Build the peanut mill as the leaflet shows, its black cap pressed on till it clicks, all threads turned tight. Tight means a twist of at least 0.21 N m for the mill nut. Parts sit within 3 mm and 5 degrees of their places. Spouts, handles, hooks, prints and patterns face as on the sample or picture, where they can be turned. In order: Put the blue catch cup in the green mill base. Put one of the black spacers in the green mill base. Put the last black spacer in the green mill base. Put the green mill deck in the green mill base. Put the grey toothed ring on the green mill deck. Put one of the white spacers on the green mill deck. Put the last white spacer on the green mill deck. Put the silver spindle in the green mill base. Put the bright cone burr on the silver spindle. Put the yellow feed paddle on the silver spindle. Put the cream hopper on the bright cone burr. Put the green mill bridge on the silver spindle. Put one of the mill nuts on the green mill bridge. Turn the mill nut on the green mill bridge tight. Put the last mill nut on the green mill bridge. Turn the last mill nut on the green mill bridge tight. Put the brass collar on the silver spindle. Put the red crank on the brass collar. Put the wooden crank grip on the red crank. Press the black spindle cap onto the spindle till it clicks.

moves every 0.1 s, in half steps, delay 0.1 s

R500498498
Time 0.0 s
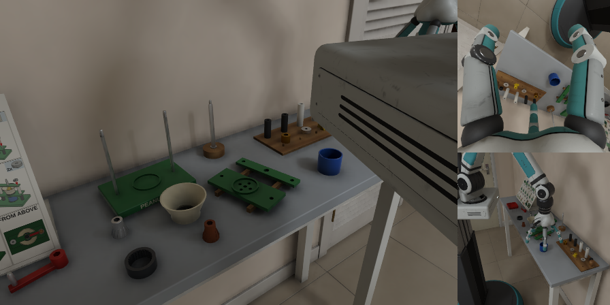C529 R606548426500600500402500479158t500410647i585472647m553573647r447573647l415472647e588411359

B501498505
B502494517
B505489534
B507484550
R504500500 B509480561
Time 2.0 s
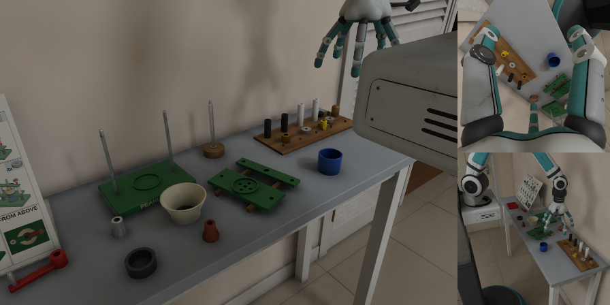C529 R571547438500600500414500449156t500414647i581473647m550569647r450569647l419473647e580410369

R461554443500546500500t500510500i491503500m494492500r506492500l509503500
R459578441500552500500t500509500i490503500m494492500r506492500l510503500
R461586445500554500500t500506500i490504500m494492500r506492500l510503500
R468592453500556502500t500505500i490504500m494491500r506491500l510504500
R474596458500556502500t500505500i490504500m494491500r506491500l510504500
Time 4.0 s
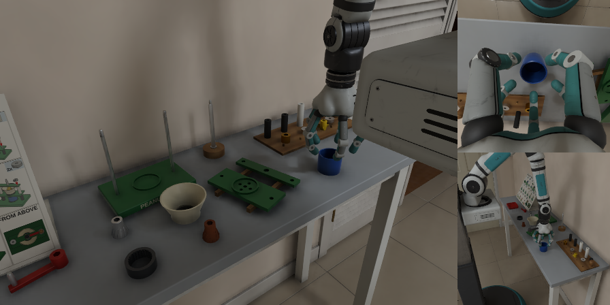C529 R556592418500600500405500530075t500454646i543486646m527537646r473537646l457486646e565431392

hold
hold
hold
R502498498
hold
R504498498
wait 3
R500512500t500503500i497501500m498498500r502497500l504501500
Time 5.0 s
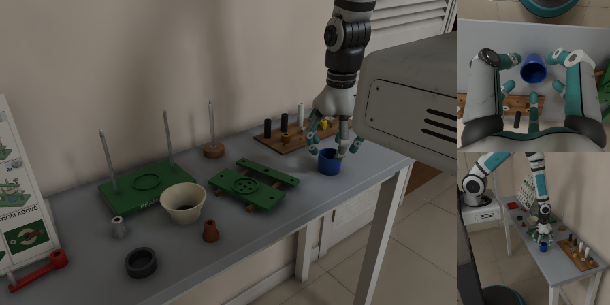C529 R557592418500600500405500530076t500454646i544486646m527537646r473537646l457486647e565431392

R500526500t500507500i494502500m496495500r504495500l507502500
R500530500t500509500i491503500m494492500r505492500l510503500
R502524500t500511500i490503500m494491500r506491500l511504500
R502512498t500511500i489503500m493491500r507491500l511504499
Rt500505500i494502500m494492500r504495500l505502499
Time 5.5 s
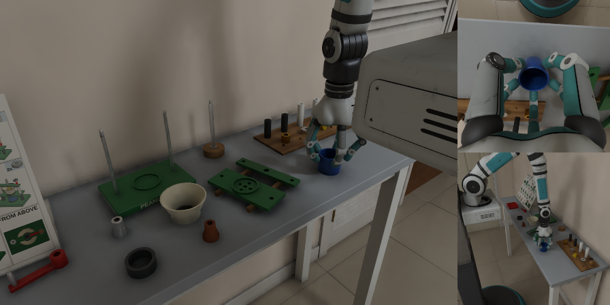C529 R556598418500600500405500530053t500466647i533489647m521528647r480528647l468490647e564436396

Rt500501500i499500500m499499500r501499500
R502500500t500504498i495502497m497496497r503495497l507502497
Rt500508496i490503495m494492495r506491495l512504495
Rt500509496i488504495m493490495r508490495l514504495
hold
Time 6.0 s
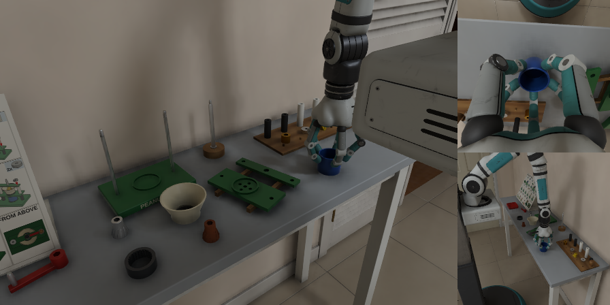C529 R556598418500600500405500530051t500468646i532490646m520527646r480527646l469490647e564436396

Rr507490496
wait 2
R496474498
R488450497
R461432491
R433428486
R412432481
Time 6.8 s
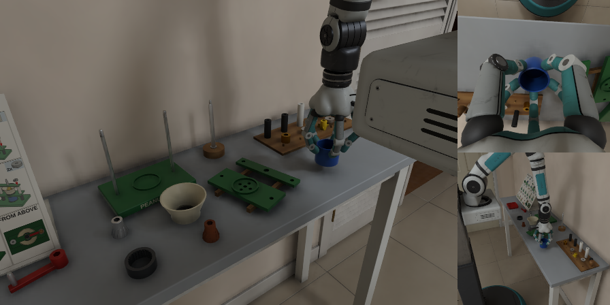C529 R551587417500600500405500530051t500468646i532490646m520527646r480527646l469490647e561426386

R406440476
R403448472
R401454470
R399460471
R399462469
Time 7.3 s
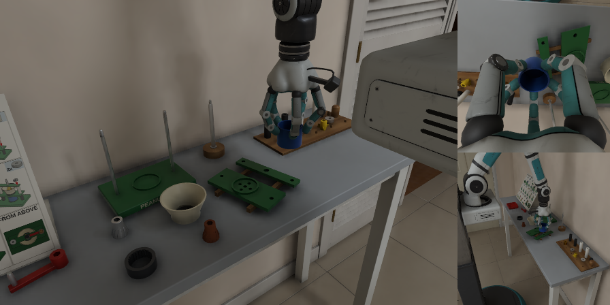C529 R524573411501600500405501530051t500468646i532490646m520527646r480527646l469490647e551419372

R397466467
R397468467
R397472467
R397474469
R395478471
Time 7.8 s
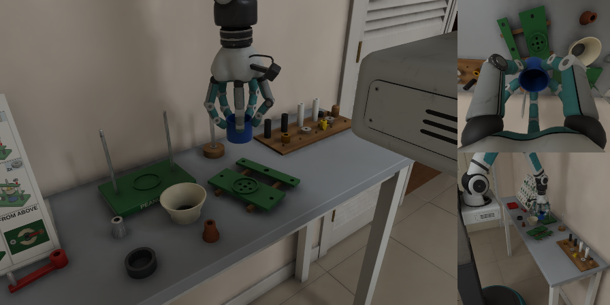C529 R496565402501600500405501530051t500468646i532490646m520527646r480527646l469490647e541420363

R393480475
R392484481
R391490489i489503496m492491496
R390498503
R393510515
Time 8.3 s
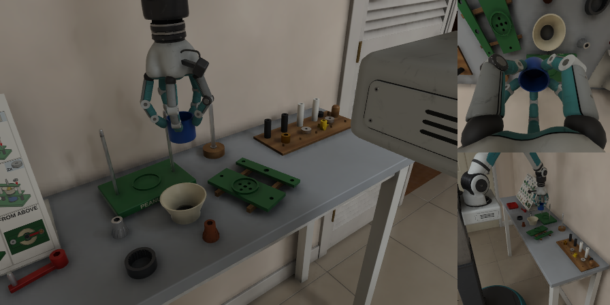C529 R466562397501600500405501530051t500468646i532490646m520527646r480527646l469490647e528429361

R408530530
R429554536
R460582526
R489598509
R504590500
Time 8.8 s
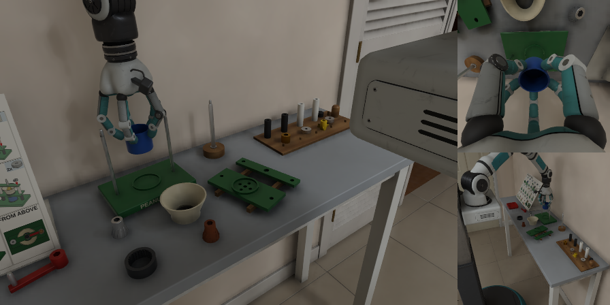C529 R447576404501600499405501530051t500468646i532490646m520528646r480527646l469490647e515450367

R506568499
R506544499
R504526500
R504510500
hold
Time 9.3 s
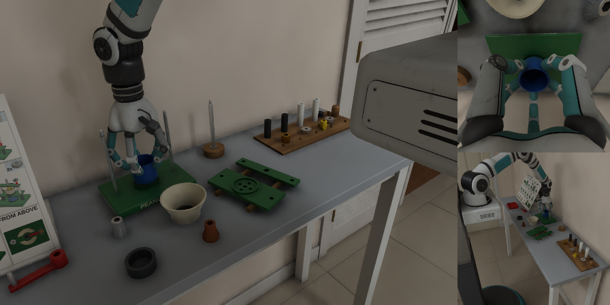C529 R447591404500600500405500530051t500468646i532490646m520528646r480527646l469490647e513458368

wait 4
R504496500
hold
hold
Ri489502496l512505495
hold
R502500500
R502502500
R502506498
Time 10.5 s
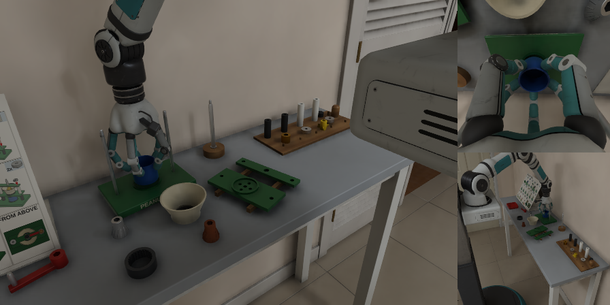C529 R447591404500600500405500530051t500468646i532490646m520528646r480527646l469490647e513458368

R502506498
R502506500
R504504500
R504504500
hold
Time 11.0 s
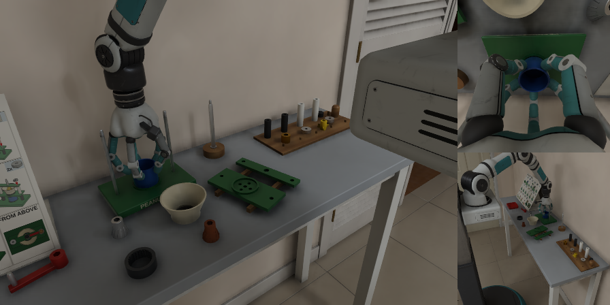C529 R447593404500600500405500530051t500468646i532490646m520527646r480527646l469490647e512459369

hold
R502498500t500506498i492502498m494493497r505492497l510503497
Rt500502499i497501499m498498499r502497499l503501499
Rt500499500i501500500m500501500r500501500l499500500
Rm500501500
Rt500499500m500501500r499501500
Ri501500500m500501500l499500500
Rt500497500i503499500m502502500r498502500l497499500
R502492500t500496500i505498500m503503500r498503500l495499500
R502476500i503499500m502503500l496499500
R504456500t500498500m501501500l497499500
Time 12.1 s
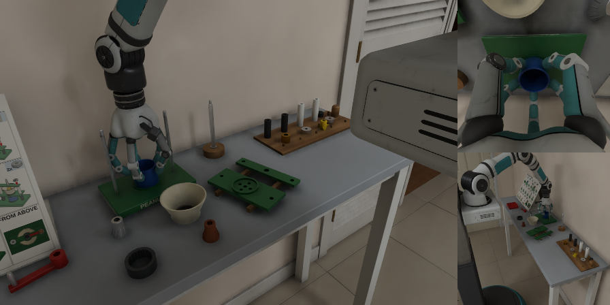C529 R447592404500600500405500530060t500462646i537488646m523531646r478531646l464489647e513458368

R504428498t500498500m500501500r499501500
R504404500
R504390502
R510388505
R525394516
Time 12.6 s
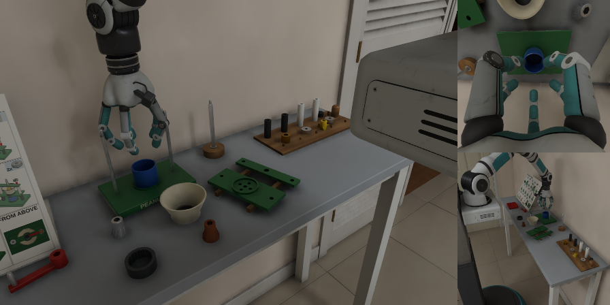C529 R448570404500600500405500530064t500460646i537488646m523532646r477532647l462488647e520442365

R543404530
R564426547
R579448557
R588474565
R590492567
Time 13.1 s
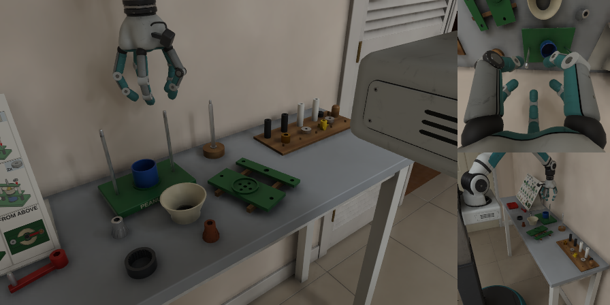C529 R462550415500600500405500530064t500460646i537488646m523532646r477532647l462488647e533429368

R590506567
R590514567
R590524567
R590530565
R588536565
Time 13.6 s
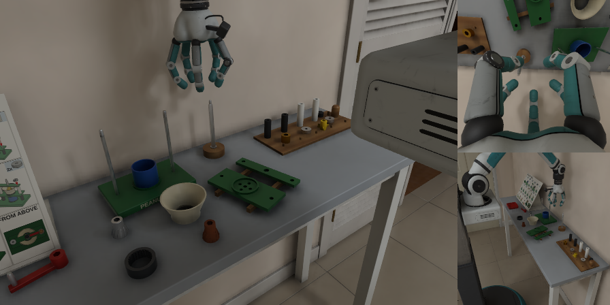C529 R486554433500600500405500530064t500460646i537488646m523532646r477532647l462488647e542428376

R586540563
R584546561
R581550559
R581554557
R577558558
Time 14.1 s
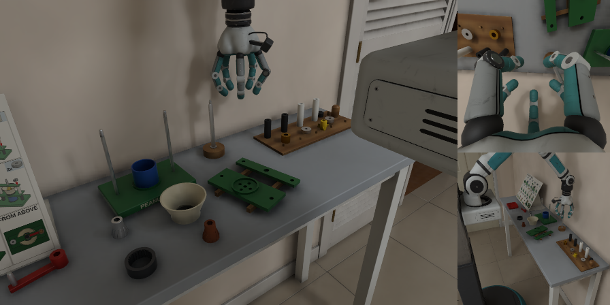C529 R508567450500600499405500530064t500460646i537488646m523532646r477532647l462488647e549435389

R573566554
R564572547
R543568528
R521554514
R508530503
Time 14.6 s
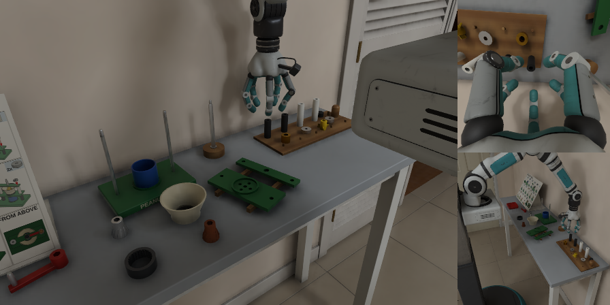C529 R523585461500600499405500530064t500460646i537488646m523532646r477532647l462488647e552447400

hold
hold
hold
hold
hold
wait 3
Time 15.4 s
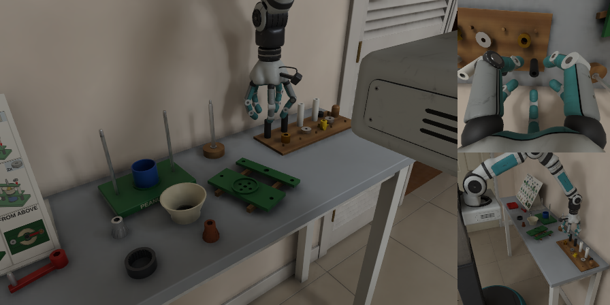C529 R523587461500600500405500530064t500460646i537488646m523532646r477532647l462488647e552448400

R500512500t500503500i497501500m498497500r502497500l504501499
R500526500t500504500i496501500m498496500r503496500l506501499
R500526498t500504500m498496500l505501500
R502516498t500504500i496501500m497496500r503496500l504501500
R502506498t500504500i496501500m497496500r503496500l504501500
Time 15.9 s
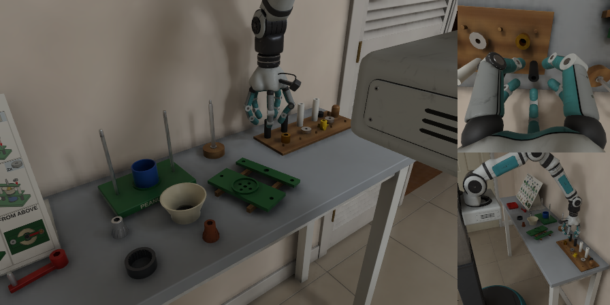C529 R523592461500600500405500530054t500465646i534489646m521528646r480528647l467489646e551452402

Rt500504500i496501500r503496500l504502500
R502498500t500504500i496501500m497496500r503496500l504501500
Rt500504500i496501500m497496500r503496500l504501500
Rt500504500i496501500r503496500l504501500
Rt500504500i496502500m497496500r503496500l504502500
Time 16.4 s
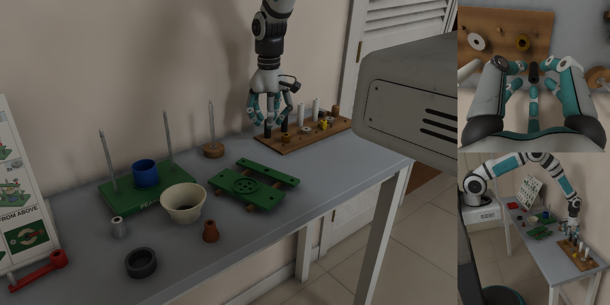C529 R523592462500600500405500530040t500471646i528491646m517523646r484522647l473491646e551452402

Rt500504500i496502500m497496500r503496500l504502500
Rt500504500i496502500m497496500r503496500l504502500
Rt500504500i496501500m497496500r503496500l505501500
Rt500504500i496501500m497496500r503496500l505501500
Rt500504500i496501500m497496500r503496500l505501500
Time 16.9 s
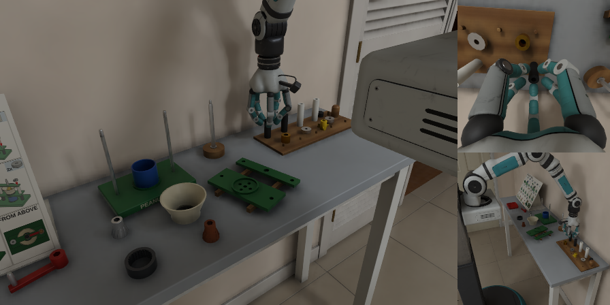C529 R523592462500600500405500530027t500477646i522493646m513517647r488516647l479493647e551452402

Rt500504500i496501500m497496500r503495500l505502500
Rt500504500i496501500m497496500r503495500l505502500
Rt500504500i495501500m497496500r504495500l505502500
Rt500504500i495502500m497496500r504495499l505502500
Rt500499500i495502500m496495500r501499499l506502500
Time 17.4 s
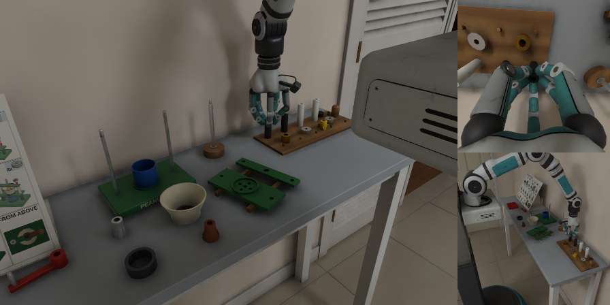C529 R523592462500600500405500530016t500482647i517494647m509513647r491512648l485495647e551452402

Rt500503498i496502497m497496497r504495496l505501497
Rt500507496i491503494m494492493r507490493l509503493
Rt500511494i487504491m492488490r510486490l514505490
Rt500510495r509487491
hold
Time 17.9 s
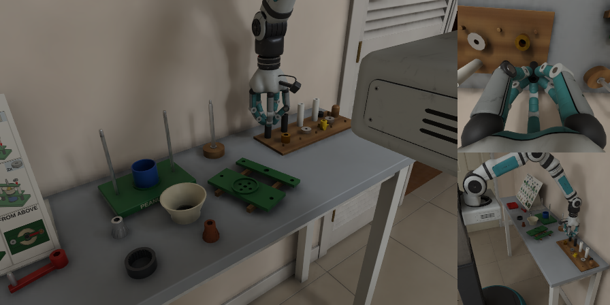C529 R523593462500600500405500530014t500483646i516494646m508511646r492511647l487495646e551452402

Rm493489493
R502494500
R502478500
R500458496
R487436487
R472420476
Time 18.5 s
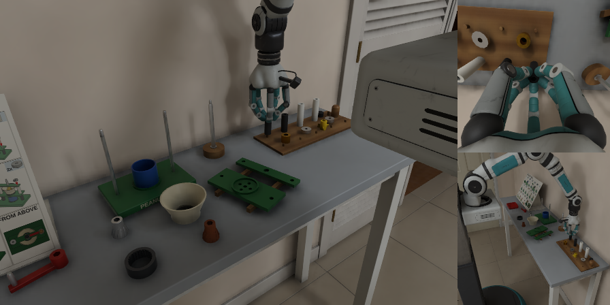C529 R523587461500600500405500530014t500483646i516494646m508511646r492511647l487495646e552446399

R455414466
R444418455
R435426447
R431432446
R429436446
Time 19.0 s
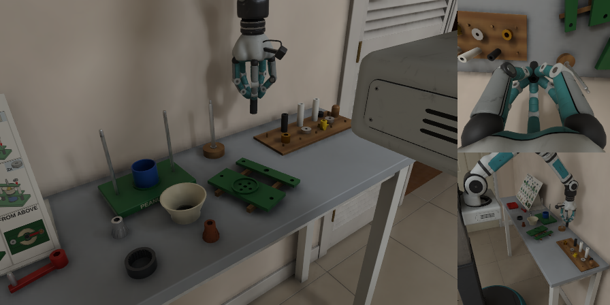C529 R508566450500600500405500530014t500483646i516494646m508511646r492511647l487495646e548433386

R429438444
R427442442
R425444440r508487492
R425448440
R422452438
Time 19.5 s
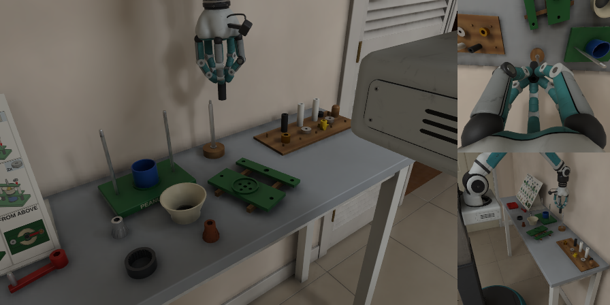C529 R488551435500600500405500530014t500483646i516494646m508511646r492511647l487495646e542426374

R422458438
R420462439
R420476437
R425492440
R448514458
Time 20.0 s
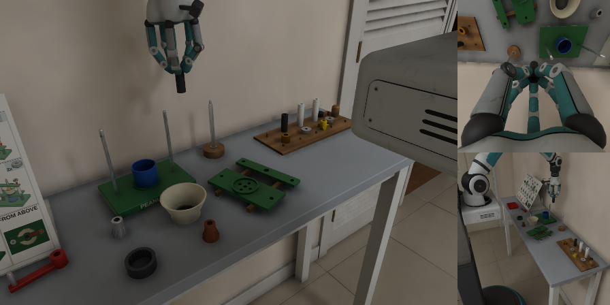C529 R466542419501600500405500530014t500483646i516494646m508511646r492510647l487495646e535427366

R476530480
R497532494
R504524500
R504510500
hold
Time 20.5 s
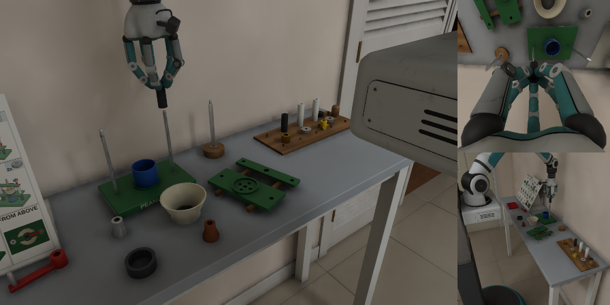C529 R460549415500600500405500530014t500483646i516494646m508511646r492510647l487495646e531430366

hold
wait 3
Rt500510495i488504494m494488493r507487492
R506498499
hold
hold
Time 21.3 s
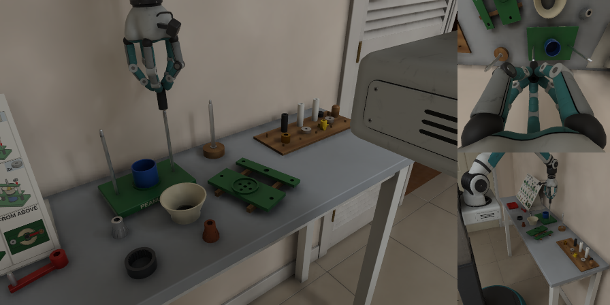C529 R461549415500600500405500530014t500483646i516494646m509511646r492510647l487495646e531430366

hold
R502498500
R502502500
R504506500
R504508500
R504508500
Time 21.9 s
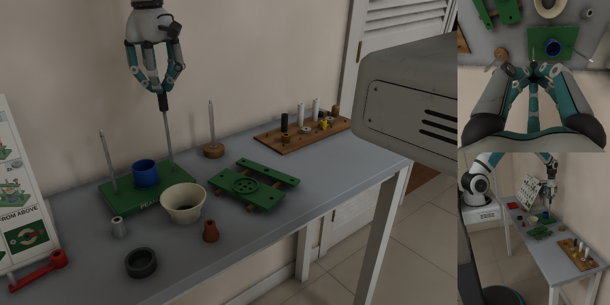C529 R461550415500600500405500530014t500483646i516494646m509511646r492510647l487495646e531430367

R502508498
R502510498
R504510500
R504510500
R504508500
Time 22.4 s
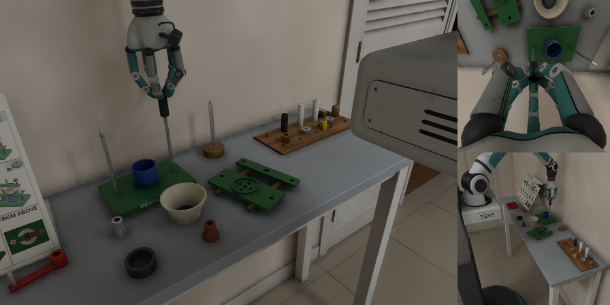C529 R461553415500600500405500530014t500483646i516494646m509511646r492510647l487495646e530432367

R502508500
R504508500
R504508498
R502498498
hold
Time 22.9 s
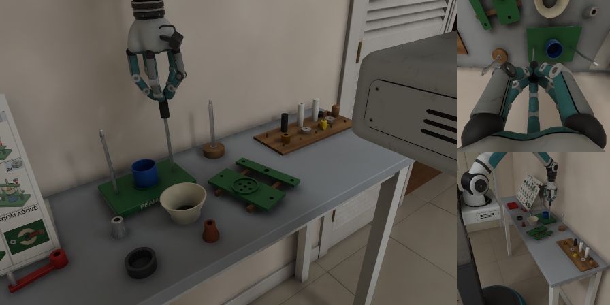C529 R461554415500600500405500530014t500483646i516494646m509511646r492510647l487495646e529432368

hold
hold
hold
hold
R504496500i487505492r507488492l512505492
R504494500
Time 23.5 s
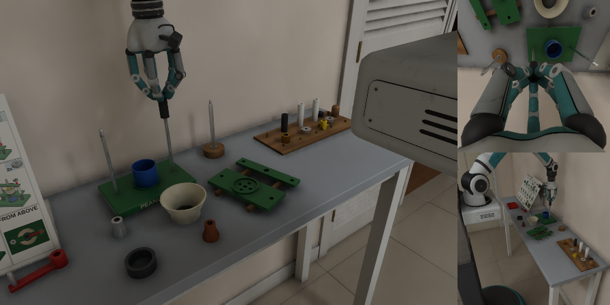C529 R460554415500600500405500530014t500483646i516494646m509511646r492510647l487495646e529432368

hold
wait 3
R504498498
R504500498
R504502498
R504506500
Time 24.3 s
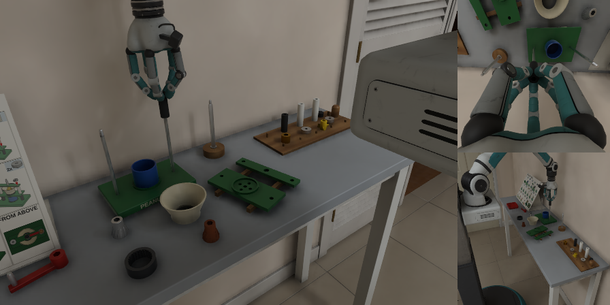C529 R461554415500600500405500530014t500483646i516494646m508511646r492510647l487496646e530432367

R504506500
R502504500
hold
hold
hold
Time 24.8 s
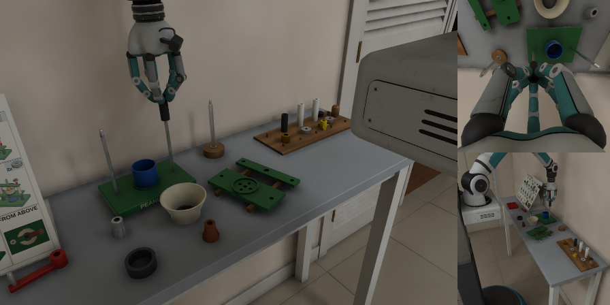C529 R461555415500600500405500530014t500483646i516494646m508511646r492510647l487496646e529433368

R504524500
R504554500
R504578500
R502586500
R502590498
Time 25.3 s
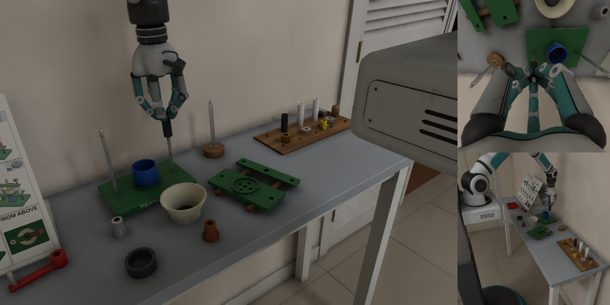C529 R461570415501600500405501530014t500483646i516494646m508511646r492510647l487496646e524441371

R504584498
R504566500
R504544500
R504520500
hold
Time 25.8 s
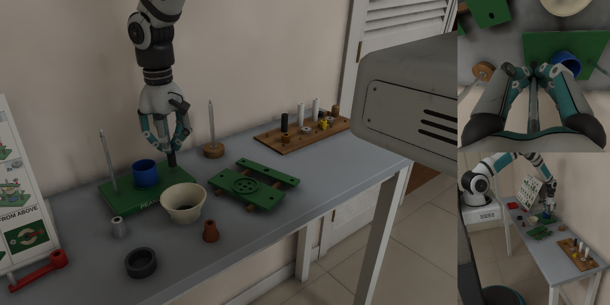C529 R461586415500600500405500530014t500483646i516494646m508511646r492510647l487496646e520450374

hold
Rt500507496i490503495m495491494r505491495l509503495
R502496500t500503498i497501498m498497498r502497498l503501498
Rt500499500i501500500m501500500r500501500l499500500
hold
Rt500499500m501500500r499500500
Rt500499500i501500500m500501500r499500500l499500500
Rt500497499i503499499m502502499r498502499l497499499
